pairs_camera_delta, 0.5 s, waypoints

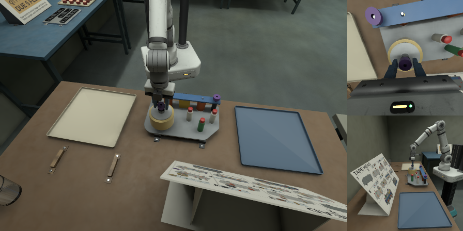R -54 -43 745, -1 61 79, 98 17 -12, 40. Base. Camera 721, 2 -61 -79

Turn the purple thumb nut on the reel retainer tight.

position x=+0 y=+0 z=+0 rotation rx=+0.0 ry=+0.1 rz=+0.1 grip=-12 | base forward=+0 left=+0 turn_left=+0.0
